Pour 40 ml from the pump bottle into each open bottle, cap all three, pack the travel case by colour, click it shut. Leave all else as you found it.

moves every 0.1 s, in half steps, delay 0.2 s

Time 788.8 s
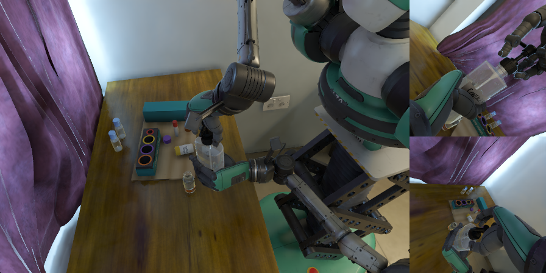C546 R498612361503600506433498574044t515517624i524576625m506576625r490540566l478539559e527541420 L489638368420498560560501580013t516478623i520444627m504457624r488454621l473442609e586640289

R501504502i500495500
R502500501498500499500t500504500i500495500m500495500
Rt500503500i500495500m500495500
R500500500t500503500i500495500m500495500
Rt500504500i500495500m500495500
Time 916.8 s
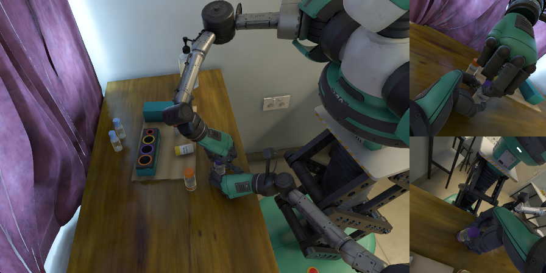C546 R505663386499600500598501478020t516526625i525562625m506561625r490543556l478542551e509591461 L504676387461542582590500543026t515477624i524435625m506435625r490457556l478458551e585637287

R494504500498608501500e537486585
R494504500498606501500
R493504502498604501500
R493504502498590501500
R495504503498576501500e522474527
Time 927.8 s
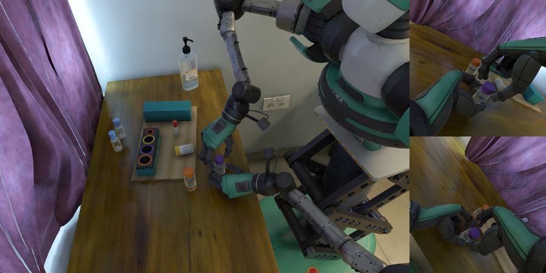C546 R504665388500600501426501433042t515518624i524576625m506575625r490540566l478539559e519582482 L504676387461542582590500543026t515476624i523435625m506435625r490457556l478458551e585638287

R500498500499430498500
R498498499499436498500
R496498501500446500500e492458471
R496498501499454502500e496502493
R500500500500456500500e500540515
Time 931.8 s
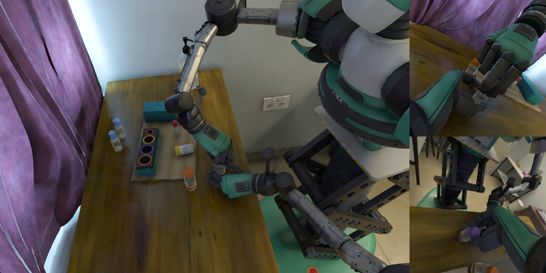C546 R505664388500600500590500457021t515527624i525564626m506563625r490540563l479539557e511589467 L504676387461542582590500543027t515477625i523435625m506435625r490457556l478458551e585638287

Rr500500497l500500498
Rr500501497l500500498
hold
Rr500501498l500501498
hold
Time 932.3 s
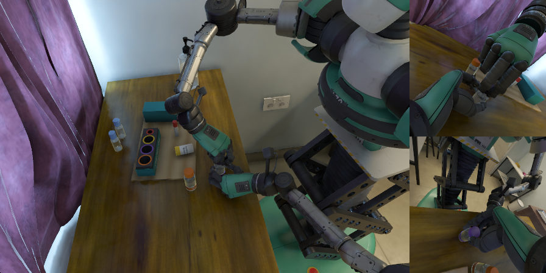C546 R505664388500600500590500457021t515528624i524564626m506563625r490540559l479540554e511589467 L504676387461542582590500543027t515477625i523435625m506435625r490457556l478458551e585638287

hold
Rr500501499l500501499
R500500500500512500500
R500502500499536502500
R500504500499564502500r499501499e521490550
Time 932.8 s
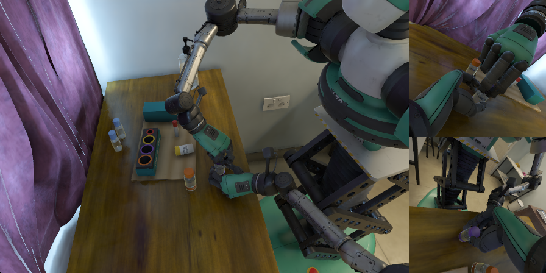C546 R505664388500600500590500456021t515528624i524564626m506563625r490541557l478541552e511589467 L504676387461542582590500543027t515477625i523435625m506435625r490457556l478458551e585638287

R499504502499588502500t502517495i498488496m500492497l500500499
R499504502500596500500t502520494i498487496r500501499
R500504500500592500500t503522493i497486495m500491496e533476553
R498504499499586502500t503524492i497486495m500490496
R498504499499576502500
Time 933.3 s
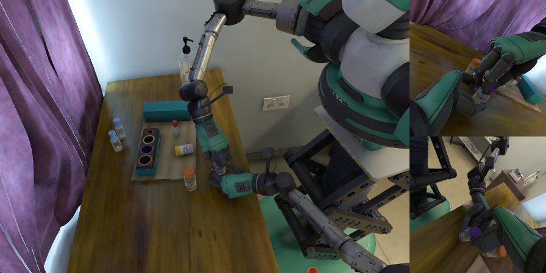C546 R504664388500600501533501406020t515528624i525563626m506562624r490543556l478542551e519585482 L504676387461542582590500543027t515477625i523435625m506435625r490457556l478458551e585638287

R500504500499568502500m500491496e517498521
R500504500500564500500e518526526
R500504500500566500500
R500506500499572502500
R498504499499576502500
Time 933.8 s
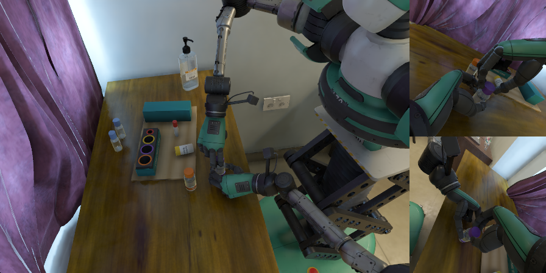C546 R504665388501600501475501403020t514527624i524563625m506562624r490543556l478542551e523585488 L504676387461542582590500543027t515477625i523435625m506435625r490457556l478458551e585638287

R498504499499586502500 Lt502470490i498517494m499513496
R498504499499598502500
R498504499499606504500
R499502498501606504500e450536411
R499502498501594502500t506525492
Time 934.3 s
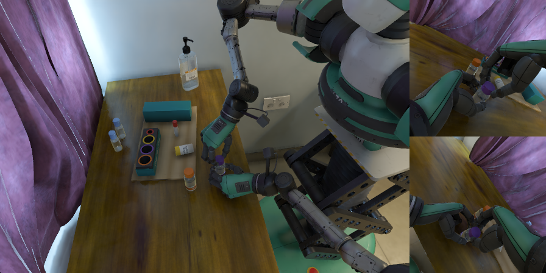C546 R504665388501600499408500460020t514527624i524562625m506562624r490543556l478542551e519596481 L504676387461542582590500543027t515476625i524435625m505435626r490457556l478458551e585638287

R498502499501576502500
R500502500501550502500e481518449
Rt511524492 Lm500514494
hold
Rt513525492m499489496
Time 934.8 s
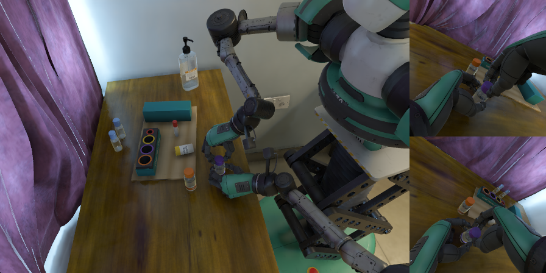C546 R504665388499600499401500516020t509528624i524562625m506563624r490543556l478542551e512601466 L504675387461542582590500543026t515476625i524434626m505434626r490457556l478458551e585637287

hold
Rt514525491
hold
hold
hold
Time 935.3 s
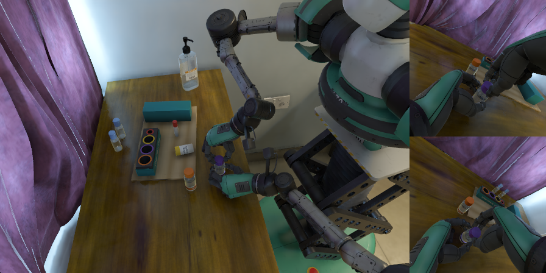C546 R504665388499600499401500516020t511528624i524562625m506562625r490543556l478542551e512601466 L504675387461542582590500543026t515476625i524434626m505435626r490457556l478458551e585637287

hold
Rt514525491m500490496
hold
hold
hold
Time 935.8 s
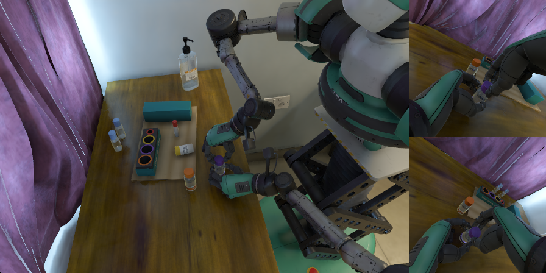C546 R504665388499600499401500516020t513528624i524562625m506562625r490543556l478542551e512601466 L504675387461542582590500543026t515476625i524434626m505435626r490457556l478458551e585637287

hold
hold
hold
hold
hold
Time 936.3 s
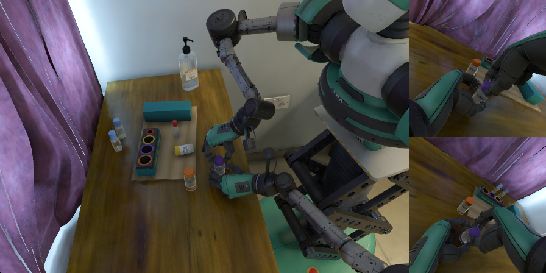C546 R504665388499600499401499516020t514528624i524563625m506562625r490543556l478542551e512601466 L504675387461542582590500543026t515476625i524434626m505435626r490457556l478458551e585637287

hold
hold
hold
hold
hold
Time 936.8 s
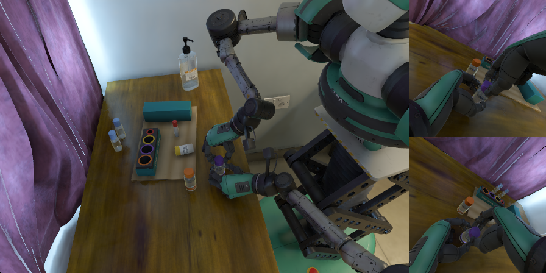C546 R504665388499600499401499516020t514528624i524563625m506562625r490543556l478542551e512601466 L504675387461542582590500543026t515476625i524434626m505435626r490457556l478458551e585637287

Rt512526491i497486495
hold
hold
hold
hold
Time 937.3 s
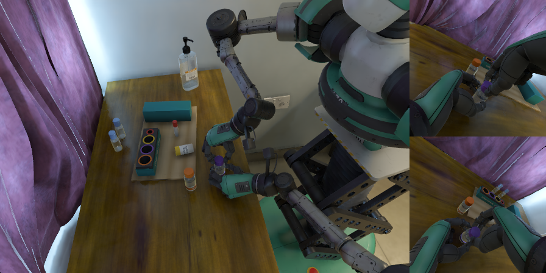C546 R504665388499600499401499516020t515527624i524563625m506562625r490543556l478542551e512601466 L504675387461542582590500543026t515476625i524434626m505435626r490457556l478458551e585637287

hold
hold
hold
hold
hold
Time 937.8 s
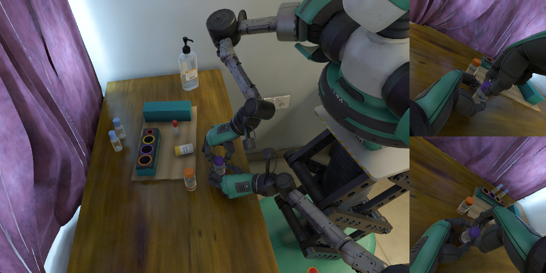C546 R504665388499600499401500515020t515527624i524563625m506562625r490543556l478542551e512601466 L504675387461542582590500543026t515476625i524434626m505434626r490457556l478458551e585637287

hold
hold
hold
Lt501471490i498519493m500515493
hold
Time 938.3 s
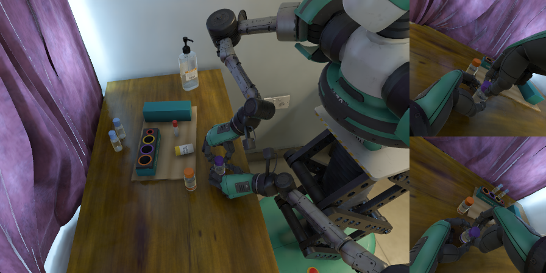C546 R504665388499600499401500515020t515527624i524563625m506562625r490543556l478542551e512601466 L504675387461542582590500543026t515476625i524434626m505434626r490457556l478458551e585637287

hold
hold
Rt513526490
hold
hold
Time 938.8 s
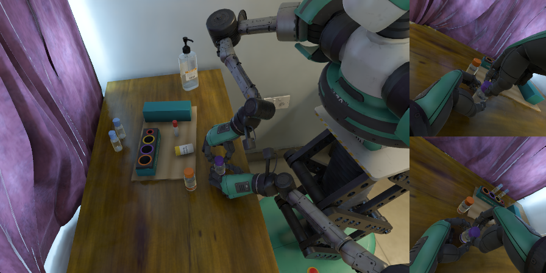C546 R504665388499600499401500515020t515527624i524563625m506562624r490543556l478542551e512601466 L504676387461542582590499543026t515476624i525435626m505435626r490457556l478458551e585637287

hold
hold
hold
hold
hold
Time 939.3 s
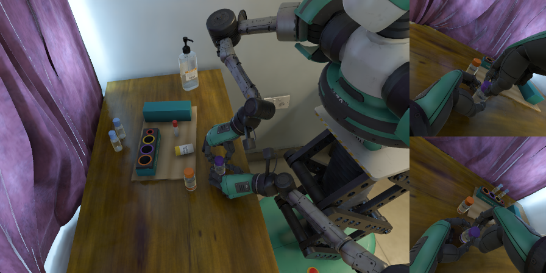C546 R505665388499600499401499515020t516527624i524563625m506562624r490543556l478542551e512601466 L504675387461542582590499543026t515476624i525435626m505435626r490457556l478458551e585637287

hold
Lt502472491
hold
hold
hold
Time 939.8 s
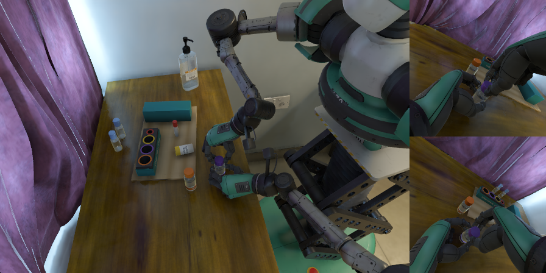C546 R504665388499600499401499515020t516527624i524563625m506562624r490543556l478542551e512601466 L504675387461542582590499543026t515476624i525435626m505435626r490457556l478458551e585637287

hold
hold
hold
Rt511526490m499492496
hold
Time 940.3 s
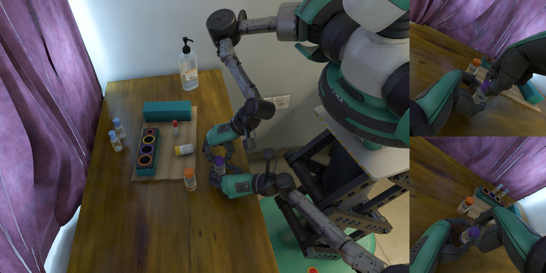C546 R504665388499600499401499515020t516527624i524563625m506562624r490543556l478542551e512601466 L504676387461542582590499543026t515476624i525435626m505435626r490457556l478458551e585637287

hold
hold
R498502501500518500500
R498502501500530500500
R498500499502524501500
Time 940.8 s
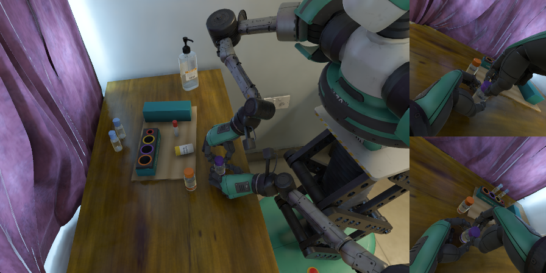C546 R505665388500600499402500520020t516527624i524563625m506561624r490543556l478542551e512602465 L504676387461542582590499543026t515476624i525434626m505434626r490457556l478458551e585637287

Lt503472491i496520493
hold
hold
Rt509525491m500491497
hold
